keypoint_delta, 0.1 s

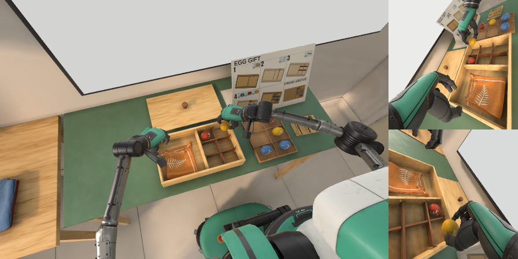R 147 796 436, -5 100 7, -88 -8 47, 22, tips 15 21 124, 15 70 125, 6 45 63, -10 42 56, -22 42 51. L -125 737 301, 0 100 0, -46 -1 -89, 42, tips 15 -18 124, 24 -75 125, 7 -75 125, -10 -40 66, -21 -39 60. Base. Camera 909, 1 89 46, 100 -1 0

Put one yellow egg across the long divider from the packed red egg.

R491505501485500509511502493t501515497i502486496m500500500r500500500l501499501 L500500500499499496503499504t500500500r500500500l500500500 B500500500
